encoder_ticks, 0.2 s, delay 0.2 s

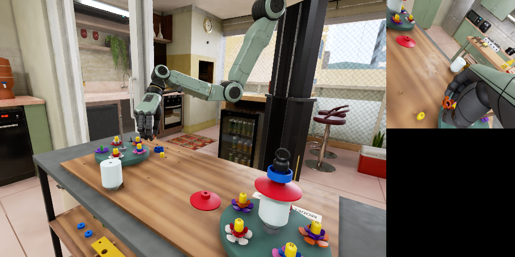R joints 3 18 91 30 -86 -52, 632 78 116, -1 0 -100, 61 79 -1, 29, tips 19 32 148, 31 79 150, 8 79 150, -13 51 68. Torso joints 816. Base. Camera 725 826 345, -33 -91 -26, -94 33 3
2088,2250,3078,2385,1064,1459,29,19,32,148,31,79,150,8,79,150,-13,51,68,816,0,0,2048

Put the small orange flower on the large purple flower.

2019,2288,3031,2272,1182,1682,14,20,41,147,30,75,149,7,74,148,-13,51,68,816,0,0,2048
